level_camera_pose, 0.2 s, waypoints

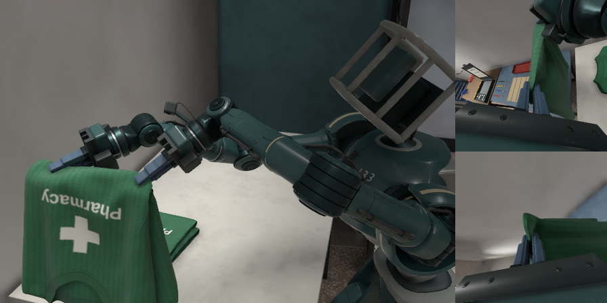R -362 439 882, -85 25 -46, 9 94 34, 7. L -172 436 830, -79 53 -32, 20 71 68, 8. Base. Camera 1658, 0 41 91, 100 1 0
R410610471415525454509594534007 L457609458421553468520571568008 B500500500

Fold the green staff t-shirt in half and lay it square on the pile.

R410610471415525454509594534005
